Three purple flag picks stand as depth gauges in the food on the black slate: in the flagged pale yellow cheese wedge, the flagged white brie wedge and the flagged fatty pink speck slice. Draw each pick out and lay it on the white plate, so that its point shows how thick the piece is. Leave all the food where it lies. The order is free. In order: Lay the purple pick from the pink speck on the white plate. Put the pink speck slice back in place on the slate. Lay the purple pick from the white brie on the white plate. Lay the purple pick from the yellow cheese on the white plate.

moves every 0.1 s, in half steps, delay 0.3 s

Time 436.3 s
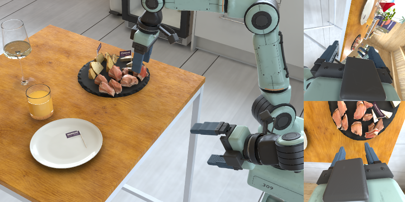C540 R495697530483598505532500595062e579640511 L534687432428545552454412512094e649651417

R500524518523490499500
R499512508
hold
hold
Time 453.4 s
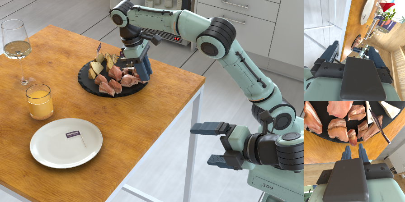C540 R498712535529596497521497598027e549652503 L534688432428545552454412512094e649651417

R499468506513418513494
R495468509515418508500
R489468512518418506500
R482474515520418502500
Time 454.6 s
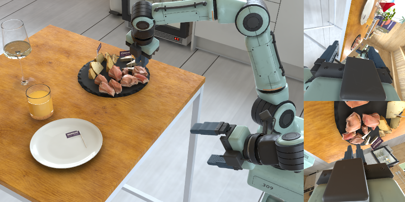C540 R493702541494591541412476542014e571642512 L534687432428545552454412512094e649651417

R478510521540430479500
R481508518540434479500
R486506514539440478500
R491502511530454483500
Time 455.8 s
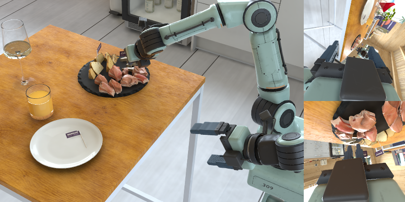C540 R486705548471572564408498461014e574641515 L534687432428545552454412512094e649651417

R495510509
R493520519
R491528526
R490532529
R491534526500500500494
R493530519
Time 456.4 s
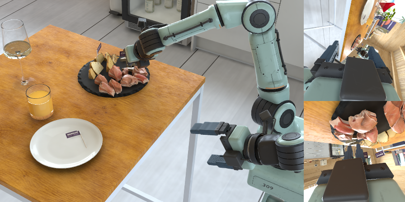C540 R485707550471572564408498461014e573642514 L534687432428545552454412512094e649651417

R495524512
R498518507
R500512503
hold
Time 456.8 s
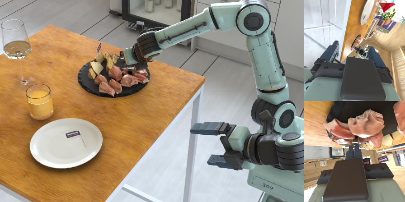C540 R484712554471572564408498461007e570642512 L534687432428545552454412512094e649651417

hold
R500508500499500498494
hold
hold
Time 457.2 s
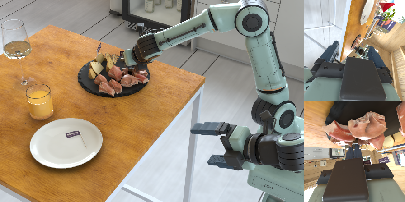C540 R483713554471571564408498461006e569642512 L534687432428545552454412512094e649651417

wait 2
R499508498502500490500
R497506500504500483500
R497498500503500482500
R497488500
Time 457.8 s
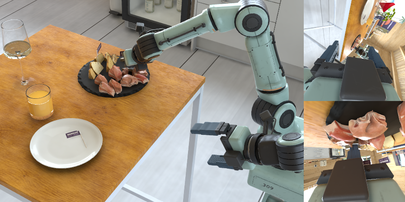C540 R484713554471571564408498461000e569643512 L534687432428545552454412512094e649651417

R497476500
R500468500
R500468500
R500474500
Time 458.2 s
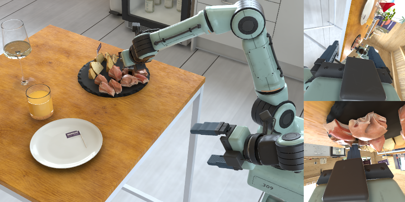C540 R483712554477572565408506461000e567643510 L534688432428545552454412512094e649651417

R500484500
hold
R499496498
hold
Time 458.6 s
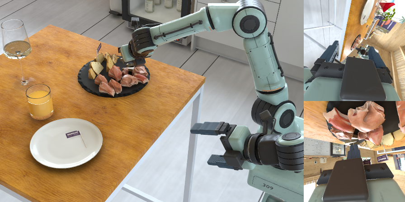C540 R483707554477572565408506461000e568643511 L534687432428545552454412512094e649651417

hold
R500500500
R500496497498500501500
R497490490493500501500
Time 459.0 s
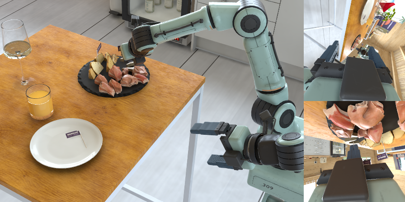C540 R483707554477572565408506461000e568643511 L534687432428545552454412512094e649651417

R487484469481502503500
R473478439468504506500
R459478407457508508500
R445480379451508507500
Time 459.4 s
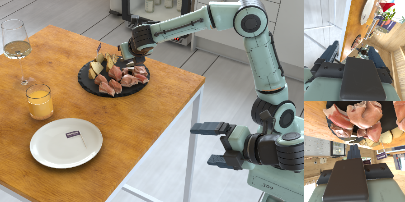C540 R483705553477574563408504461000e568643511 L534687432428545552454412512094e649651417

R438486364448508507500
R433492355448508507500
R432496353447508508500
R432500351448508510500
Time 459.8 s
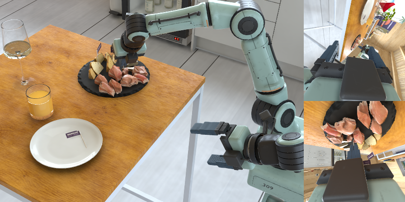C540 R475702536476587544407492465000e564644508 L534687432428545552454412512094e649651417

R434502352448508510500
R434506352448508510500
R434506352447508508500
R432510353447508508500
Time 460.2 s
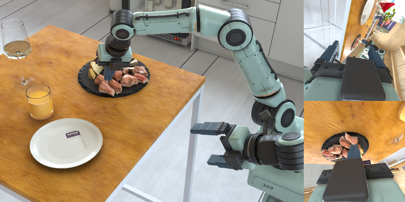C540 R465702513474595519406479474000e555648500 L534687432428545552454412512094e649651417

R432512353447508508500
R432514353447508508500
R433518355447508508500
R433522358448508510500
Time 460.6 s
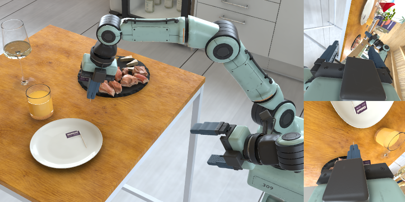C540 R455703489470595493406469485000e547655494 L534687432428545552454412512094e649651417

R438528367446508511500
R443534378446510511500
R453538401448510510500
R464542423450508508500
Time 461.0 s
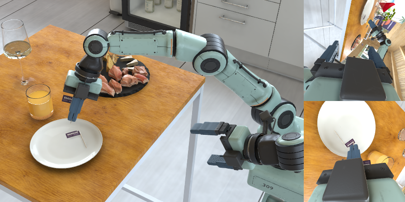C540 R444706466465588468407463499000e539662490 L534687432428545552454412512094e649651417

R477536451458506506500
R487528475468506506500
R494518490480504504514e503498503
hold
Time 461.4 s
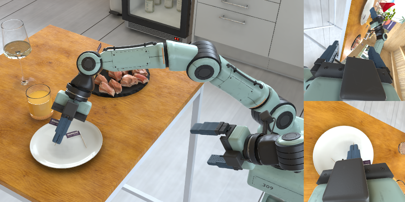C540 R438712452460575447409461513000e536666490 L534687432428545552454412512094e649651417

hold
hold
hold
hold
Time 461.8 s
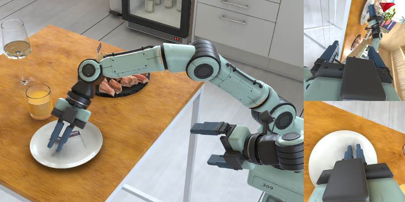C540 R437714450458569441410461519014e536665490 L534687432428545552454412512094e649651417

R507492502
R514484507503500500500
R529466522508498501500
R543452545518494503500
R556448576535488505500
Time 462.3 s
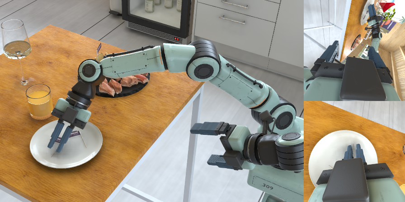C540 R438714451458569441410461518014e537664490 L534688432428545552454412512094e649651417

R561450601550482507500
R560458619562478508500
R555468631567476509500
R550476641570476509500
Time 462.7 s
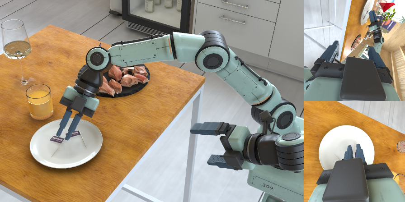C540 R445706460459576450410457508014e544657493 L534687432428545552454412512094e649651417

R545482645573476509500
R539486647573476509500
R535490648573476509500
R532494651573476509500
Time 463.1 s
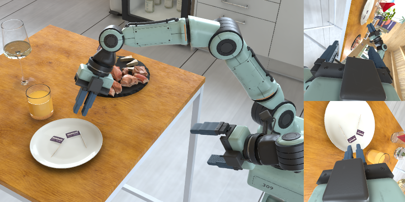C540 R454702481459588475414454480014e553650498 L534688432428545552454412512094e649651417

R528496652573476509500
R525498651571476511500
R522500648571476511500
R518504646571476511500
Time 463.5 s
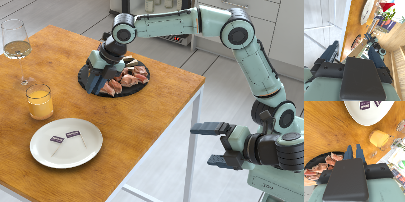C540 R459700505455589505421463452014e560646504 L534688432428545552454412512094e649651417

R513508643571476511500
R508510634571476511500
R502512621570478509500
R496512598567478509500
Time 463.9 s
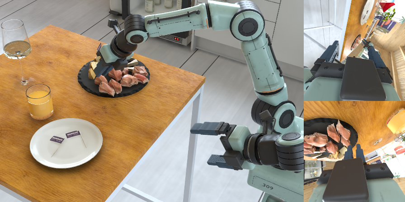C540 R462701529447579532430481431014e567643509 L534687432428545552454412512094e649651417

R489512574562478508500
R487512547549482506500
R488508526535488505500
hold
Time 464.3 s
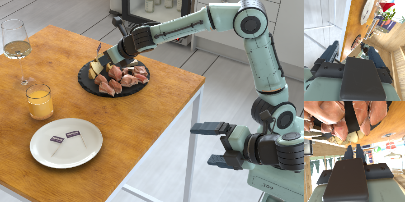C540 R461703546438560551440506420014e568643509 L534687432428545552454412512094e649651417

R495502504510496502500
hold
hold
R501500502500500500500
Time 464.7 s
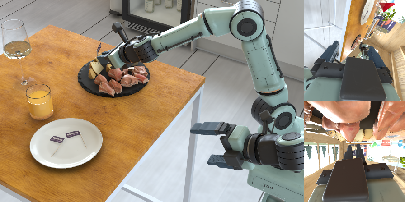C540 R460704549434550556444517419014e566643508 L534687432428545552454412512094e649651417

hold
R497502503
R492506506
R483512514
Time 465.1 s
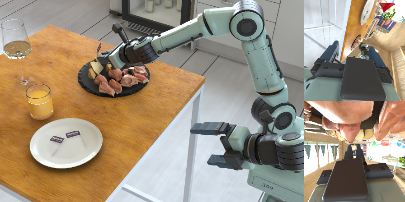C540 R460704549434550556444517419014e566643508 L534687432428545552454412512094e649651417

R474520522
R471524524500500500494
R472526523
R480524517
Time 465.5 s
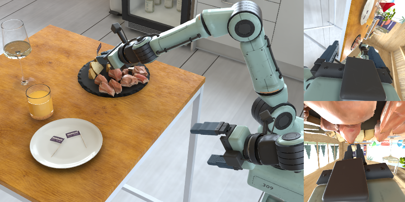C540 R458706551434550556444517419014e563644507 L534687432428545552454412512094e649651417

R489518512
R495512507
hold
hold
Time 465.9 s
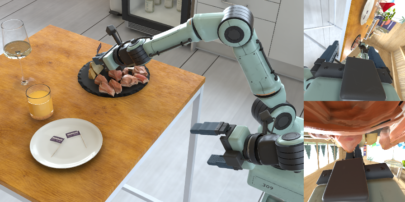C540 R454709554434550556444517419007e558647505 L534688432428545552454412512094e649651417

hold
R498504501500500500503
R498504501500500500503
R498504501500500500490
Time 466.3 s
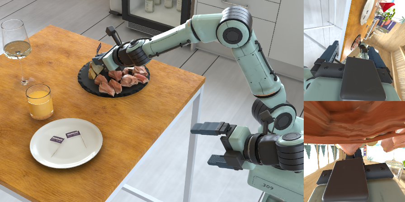C540 R454710554434550556444517419007e558647505 L534687432428545552454412512094e649651417

R500502500
hold
hold
hold
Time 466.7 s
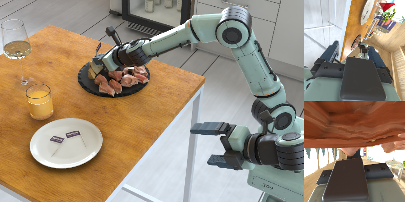C540 R454710555433550556444517419001e558647505 L534688432428545552454412512094e649651417

R500504500500504500500
R501504502498512501500
R503504503498524504500
R504502505499534506500
R504502505499540508500
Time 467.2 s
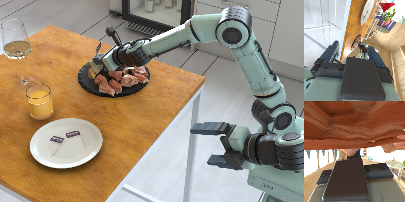C540 R454710555434549556444517419001e557647505 L534687432428545552454412512094e649651417

R504500505499536506500
R503496500
R502486496
R501474492
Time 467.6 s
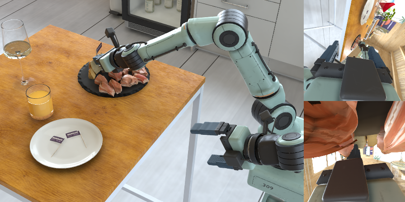C540 R454710555443547567430514430001e553650502 L534687432428545552454412512094e649651417

R499464493
R501466494
R500474497
R500484497
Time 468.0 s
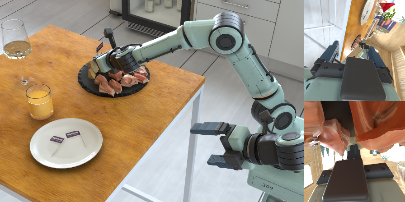C540 R455708555447547571425513435001e553650502 L534687432428545552454412512094e649651417

hold
R500498500501500502500
R500500500
hold
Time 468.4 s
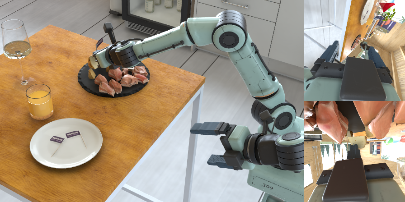C540 R455704554447547571425513435001e555649503 L534687432428545552454412512094e649651417

hold
R502504499502492499500
R500508497503482497500
R500514497505470496500
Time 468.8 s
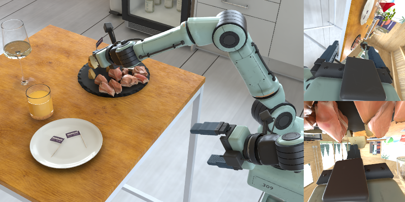C540 R455704554447547571425513435001e555649503 L534687432428545552454412512094e649651417

R502518496503464495500
R503522500502470496500
R503526500
R503526503502492499500
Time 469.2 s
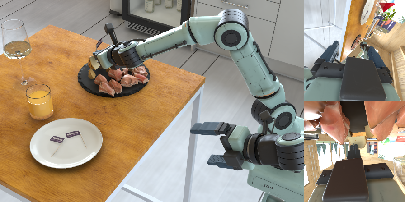C540 R455705554441546566432515428001e557647504 L534687432428545552454412512094e649651417

R500522503502498499510
R500516503500500500507
R498508501500498500500
R498506501498490494500
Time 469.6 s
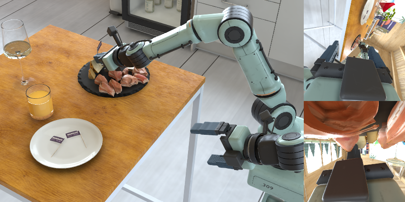C540 R455709554435547560440517422001e558647505 L534687432428545552454412512094e649651417

R497504500497480490500
R497506500494470484500
R497506500492466481500
R497504500493468482500
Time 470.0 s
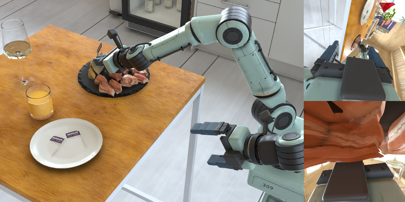C540 R455710554434548558442518420005e558647505 L534687432428545552454412512094e649651417

R496502501495474488500
R496502501498480491500
R494502499499484493500
R496502501499488496500
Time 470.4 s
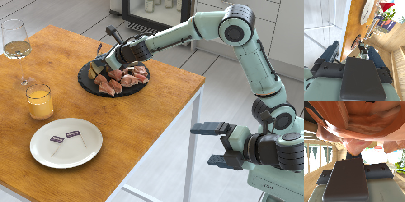C540 R455711554430556544459519411005e560646507 L534687432428545552454412512094e649651417

R497504500
R498504501
hold
hold
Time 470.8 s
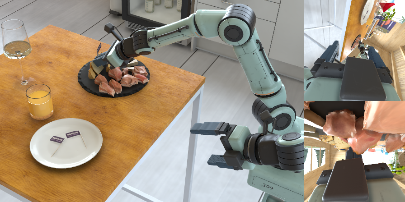C540 R454711554429559538467519408005e560646507 L534687432428545552454412512094e649651417

hold
hold
hold
R501506502500500497495
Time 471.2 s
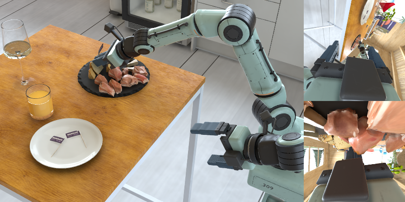C540 R454711554428559537468519407005e560646507 L534687432428545552454412512094e649651417

hold
hold
hold
hold
R500508500503502497500
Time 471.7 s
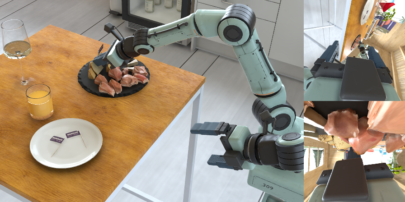C540 R454711554428559537468520407001e559646507 L534687432428545552454412512094e649651417

R500508500509502495500
R500508500518502493500
R500506500522502492500
R499506498526502491500
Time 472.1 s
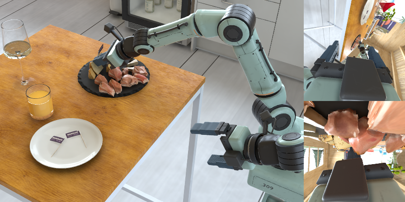C540 R454711554429559538468521408000e559646507 L534687432428545552454412512094e649651417

R499504498526504491500
R497500497520502493500
R497494497512502495500
R498486494
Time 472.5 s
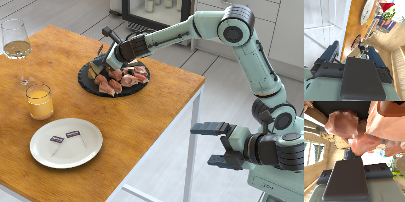C540 R454711554432557546468534412000e559647506 L534687432428545552454412512094e649651417

R498478491
R499470490
R499470490
R499476493
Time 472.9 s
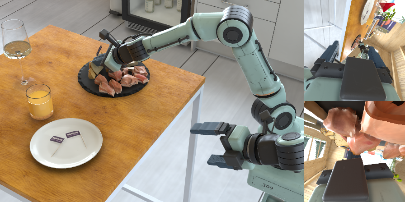C540 R454710553433555550468539414000e559647506 L534688432428545552454412512094e649651417

hold
hold
hold
hold
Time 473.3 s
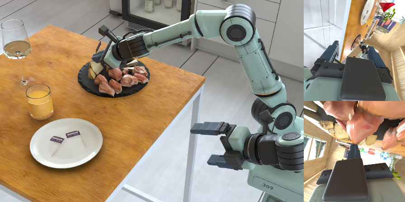C540 R454706551433555550468539414000e561646506 L534687432428545552454412512094e649651417

R503494497494504499500
R508488491487512500500
R514474473472522500500
R517466449457532499500
R515464422448540500500
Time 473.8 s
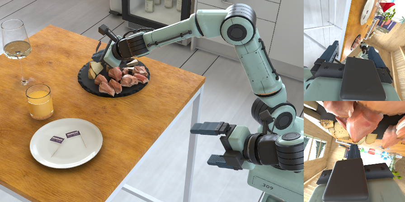C540 R454705551434557550467537414000e561645506 L534688432428545552454412512094e649651417

R512470399443544498500
R505480384443544498500
R498486379442544496500
R493492376442544496500
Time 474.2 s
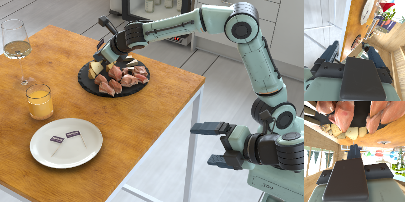C540 R457700541444569546450516415000e563645506 L534687432428545552454412512094e649651417

R490498376441544498500
R486502374442544499500
R484506375442544499500
R481508375443544498500
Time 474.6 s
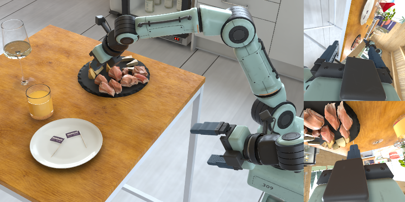C540 R456698522455583534431492428000e557647502 L534687432428545552454412512094e649651417

R481510375443544498500
R479512375443544498500
R477514376442544499500
R475518377442544499500
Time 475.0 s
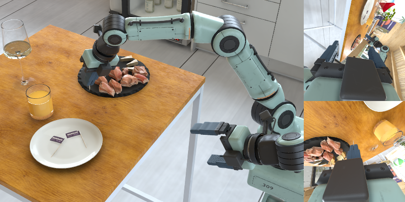C540 R454699502462591517416474453000e550652497 L534687432428545552454412512094e649651417

R474520378442544499500
R474524378441544498500
R474526378441544498500
R472532383442546499500
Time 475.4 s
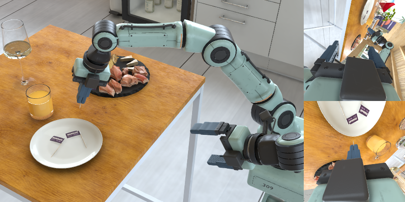C540 R450701482465593496408464485000e545656493 L534687432428545552454412512094e649651417

R473536387442546499500
R474540397442544499500
R477542413442544499500
R482542434445542499500
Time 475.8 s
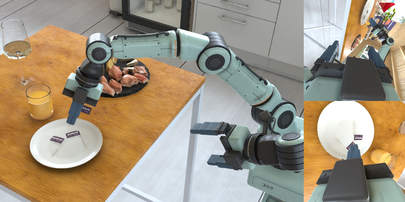C540 R446705466463590478407466515000e542659490 L534687432428545552454412512094e649651417

R486540455449540498500
R492530475460532499500
R495520488473522499514
R497510497484512500500
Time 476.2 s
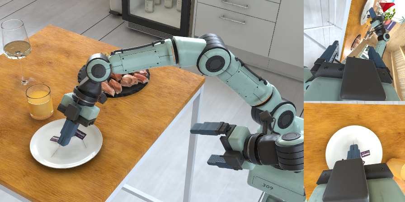C540 R443713451455580459416478549000e542659489 L534688432428545552454412512094e649651417

hold
hold
hold
hold
